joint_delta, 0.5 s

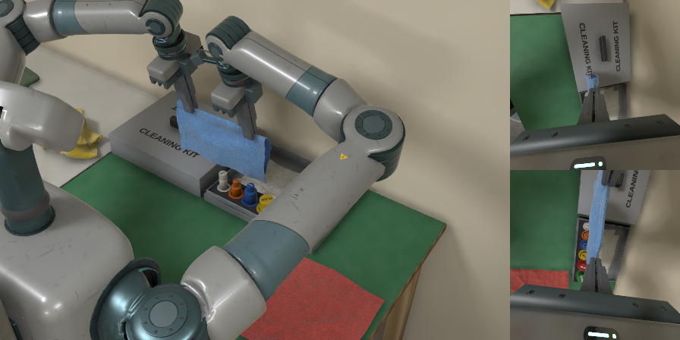R joints 103 13 -83 97 89 -97 -7, 611 23 234, 25 0 -97, 97 0 25, 2. L joints 105 41 -86 110 92 -94 -21, 610 192 235, 24 0 -97, 97 1 24, 2. Torso joints 619. Base. Camera -268 -618 1048, 62 44 -65, 58 -81 0

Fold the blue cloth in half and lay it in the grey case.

R491570490486444526415499 L492402485409438533504499 B500500500
